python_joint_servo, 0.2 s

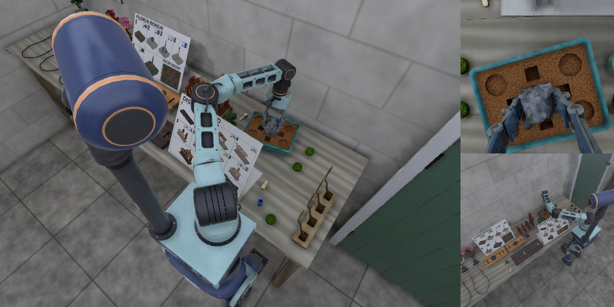R joints -48 83 -83 77 -105 -92 141, 577 99 95, -16 -3 -99, -19 98 0, 54. Torso joints 381. Base. Camera -183 -208 1026, 46 33 -82, 58 -82 -1
arm.servo_j([-0.834, 1.443, -1.449, 1.336, -1.826, -1.605, 2.462])
arm.gripper.move(0.054)
torso.move(0.381)
base.move(0.000, 0.000, 0.000)

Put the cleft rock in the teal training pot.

arm.servo_j([-0.835, 1.447, -1.444, 1.338, -1.822, -1.598, 2.461])
arm.gripper.move(0.045)
